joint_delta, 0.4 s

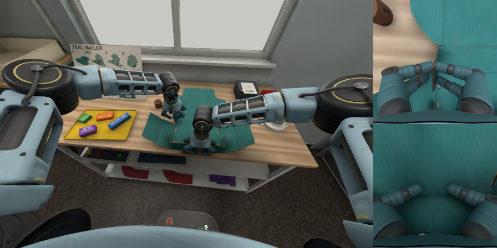R joints 102 16 -119 103 -82 63 -9, 398 -22 -1, -2 0 -100, 1 -100 0, 40, tips 19 -28 112, 19 28 112, -19 28 112, -19 -28 112. L joints 104 25 -118 84 -86 62 -31, 568 113 48, 23 0 -97, 1 -100 0, 0, tips 19 6 108, 19 -8 109, -19 -19 123, -19 9 118. Torso joints 604. Base. Head 6 50. Camera 125 7 520, 63 6 -77, 10 -100 0

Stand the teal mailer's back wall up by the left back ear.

R481495497476512501478511t500495501i500516506m500499499r500500499 L542550492633473510577500t500493495i500513487m500497502r500506506 T499
